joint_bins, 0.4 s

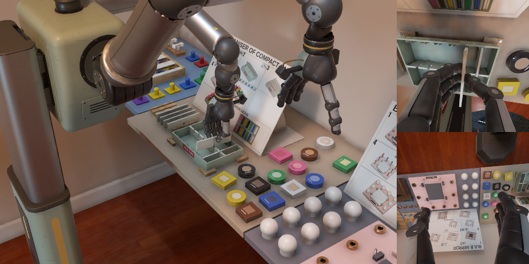R joints 3 137 -3 107 -73 45 22, 390 -502 425, 0 0 -100, 0 100 0, 126, tips 0 -75 145, 23 74 147, 0 74 147, -23 74 147. L joints 95 -4 -118 85 -69 12 -92, 457 -30 77, -9 12 -99, -1 -99 -11, 0, tips 0 9 145, 23 -7 146, 0 -7 147, -23 -7 146. Torso joints 780. Base. Camera -323 -1212 1020, 43 72 -55, 85 -53 -3

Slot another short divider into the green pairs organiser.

128 128 128 128 128 128 128 255 128 128 128 128 128 128 128 128 128 128 128 128 126 127 126 125 129 127 127 0 128 128 128 128 128 128 128 128 128 128 128 128 128 128 128 128
